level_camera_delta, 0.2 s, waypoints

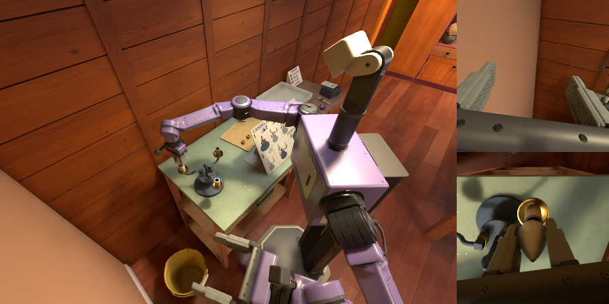R -273 790 701, 1 100 0, -82 1 57, 34. L -52 455 133, -93 7 35, 36 13 92, 94. Base. Camera 1001, -3 72 69, 100 4 0

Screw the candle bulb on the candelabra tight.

R500500500501566500497 L501501499 B500500500
